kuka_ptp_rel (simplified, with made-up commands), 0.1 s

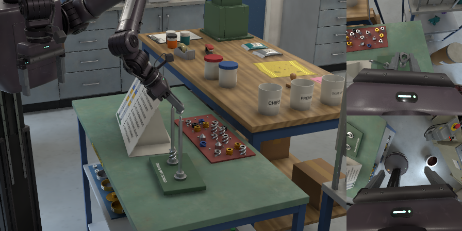R joints -19 142 48 117 -77 49 155, 397 -201 468, 0 0 -100, 0 -100 0, 110. L joints 124 22 -133 112 -76 -16 37, 536 231 293, 50 45 -74, 67 -74 0, 26. Torso joints 828. Base. Camera 1398 -1026 924, -53 75 -40, 82 58 0

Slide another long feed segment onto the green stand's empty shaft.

L: PTP_REL {A1 -0.43, A2 -0.27, A3 -0.07, A4 -0.46, A5 0.18, A6 -0.18, A7 -0.03}
L: GRIP(16.1)
